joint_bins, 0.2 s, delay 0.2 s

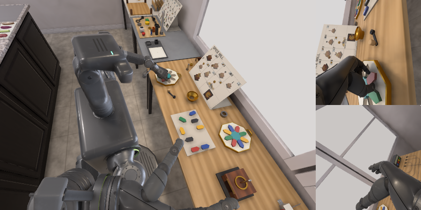R joints 82 131 21 144 110 -82 153, 142 -295 1437, 97 26 3, 26 -97 -2, 96, tips 15 -12 123, 21 106 124, 4 106 125, -13 107 122, -28 104 102. L joints 26 79 -47 95 90 -25 -60, 465 457 852, 39 28 -87, -58 81 0, 17, tips 15 -25 124, 15 -68 125, 7 -45 62, -10 -42 56, -22 -41 51. Torso joints 320. Base. Camera 41 -303 1695, 27 51 -82, 92 -38 6

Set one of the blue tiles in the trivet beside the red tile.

128 128 128 128 128 128 128 255 128 128 128 128 128 128 128 128 128 128 128 128 128 128 128 132 131 130 135 124 122 135 52 128 128 128 128 127 128 127 128 131 128 128 128 128 128 128 128 128 128 128
